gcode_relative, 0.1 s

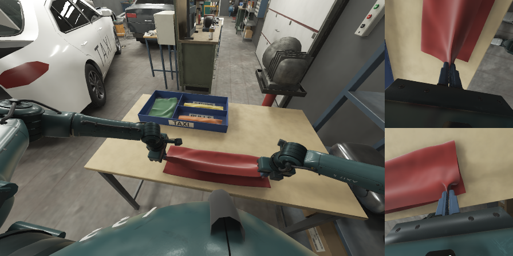R 436 -237 77, 22 0 -98, -1 -100 0, 4. L 446 209 82, 23 1 -97, -97 1 -23, 4. Base. Head 10 45. Camera 109 14 629, 70 12 -71, 17 -98 0

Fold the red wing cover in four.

T1 G91 G1 X-0.4 Y-0.1 Z-0.1 A0.0 B0.0 C0.0 S2.4
T2 G91 G1 X-0.5 Y0.7 Z-0.4 A-0.1 B0.3 C0.0 S2.0
